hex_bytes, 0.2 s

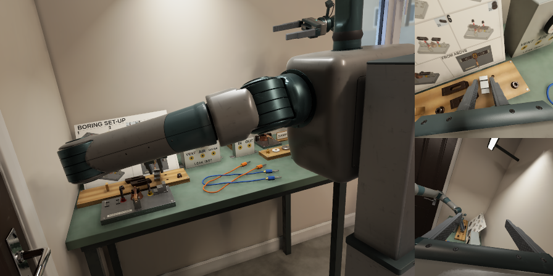R 319 -16 1249, -99 7 -14, -15 -28 95, 128. L -271 486 1078, -5 82 57, 100 0 9, 35. Base. Camera 546, -3 32 95, 99 10 0

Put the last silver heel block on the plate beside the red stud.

8008008008008008000007C680385A800800800BA5800800800
